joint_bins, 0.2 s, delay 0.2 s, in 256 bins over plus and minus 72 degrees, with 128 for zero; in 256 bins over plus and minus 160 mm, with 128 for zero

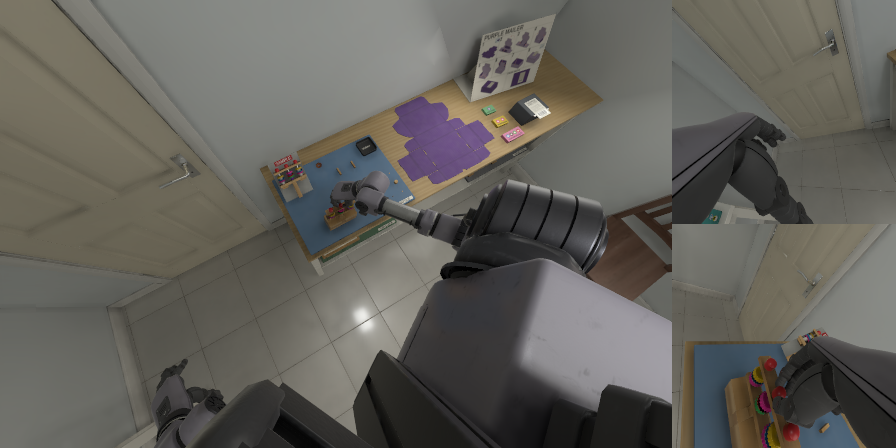R joints -18 22 96 32 -41 -16, 360 -374 983, -1 1 -100, 97 22 0, 9, tips 14 36 123, 22 61 125, 5 59 124, -11 40 63, -27 38 57. L joints -14 6 128 4 -77 4, 390 290 1165, 0 0 -100, -100 0 0, 96, tips 15 12 123, 26 -105 124, 5 -106 125, -16 -106 122, -40 -102 103. Torso joints 776. Base. Camera 187 -45 1861, 16 -27 -95, -86 -51 0

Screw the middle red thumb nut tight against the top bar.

130 119 124 94 122 170 0 128 127 129 128 128 128 128 128 128 128 128 126 128 128 127 128 128 128 128 128 128 255 128 128 128 128 128 128 128 128 128 128 128 128 128 128 128 128 128 128 128
